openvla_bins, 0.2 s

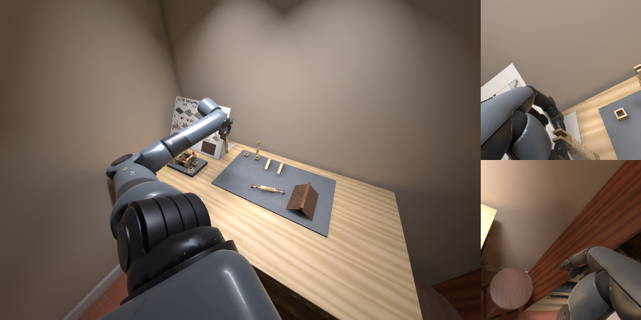R 562 251 104, 0 78 63, 87 -32 39, 96, tips 17 -13 122, 29 106 123, 6 107 125, -18 107 121. L -79 -125 839, 1 73 68, -26 66 -70, 3, tips 17 -31 107, 25 -56 109, 6 -44 64, -13 -42 57. Base. Head 60 39. Camera 1400, 0 -78 -63

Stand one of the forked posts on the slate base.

128 128 128 128 128 128 255 128 128 128 128 128 128 128 128 128 128 128 128 87 136 114 128 128 127 0 128 128 128 128 128 128 128 128 128 128 128 128 128 128 128 128 128
